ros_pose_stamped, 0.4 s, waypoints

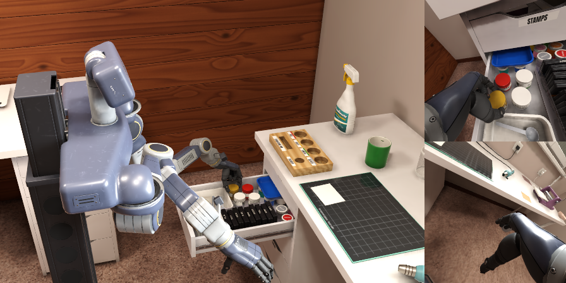R 347 -247 277, 3 1 -100, 92 -39 2, 96, tips 15 -12 123, 21 106 124, 4 106 125, -13 107 122, -28 104 102. L 507 392 58, 8 -34 -94, -92 -40 6, 26, tips 15 -18 124, 15 -75 125, 6 -44 73, -10 -40 65, -21 -39 59. Base. Camera 36 -1090 1254, 21 82 -53, 97 -25 0
right_pose: {position: {x: 0.3469, y: -0.2468, z: 0.2767}, orientation: {x: 0.834, y: 0.552, z: 0.014, w: 0.003}}
right_gripper: {position: 0.0960}
right_thumb: {thumb_x: 0.0149, thumb_y: -0.0120, thumb_z: 0.1231}
right_index: {index_x: 0.0211, index_y: 0.1056, index_z: 0.1242}
right_middle: {middle_x: 0.0039, middle_y: 0.1063, middle_z: 0.1253}
right_ring: {ring_x: -0.0125, ring_y: 0.1067, ring_z: 0.1216}
right_little: {little_x: -0.0281, little_y: 0.1043, little_z: 0.1022}
left_pose: {position: {x: 0.5068, y: 0.3917, z: 0.0584}, orientation: {x: 0.826, y: -0.535, z: 0.128, w: 0.120}}
left_gripper: {position: 0.0261}
left_thumb: {thumb_x: 0.0152, thumb_y: -0.0182, thumb_z: 0.1243}
left_index: {index_x: 0.0153, index_y: -0.0748, index_z: 0.1254}
left_middle: {middle_x: 0.0061, middle_y: -0.0437, middle_z: 0.0735}
left_ring: {ring_x: -0.0096, ring_y: -0.0402, ring_z: 0.0653}
left_little: {little_x: -0.0210, little_y: -0.0393, little_z: 0.0588}
base: {forward: 0.0000, left: 0.0000, turn_left: 0.000}

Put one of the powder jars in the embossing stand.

right_pose: {position: {x: 0.3469, y: -0.2468, z: 0.2767}, orientation: {x: 0.834, y: 0.552, z: 0.014, w: 0.002}}
left_pose: {position: {x: 0.5063, y: 0.3913, z: 0.1043}, orientation: {x: 0.826, y: -0.535, z: 0.128, w: 0.120}}
left_gripper: {position: 0.0093}
left_thumb: {thumb_x: 0.0162, thumb_y: -0.0356, thumb_z: 0.1208}
left_index: {index_x: 0.0174, index_y: -0.0565, index_z: 0.1213}
left_middle: {middle_x: 0.0061, middle_y: -0.0437, middle_z: 0.0693}
left_ring: {ring_x: -0.0096, ring_y: -0.0401, ring_z: 0.0611}
left_little: {little_x: -0.0203, little_y: -0.0393, little_z: 0.0551}
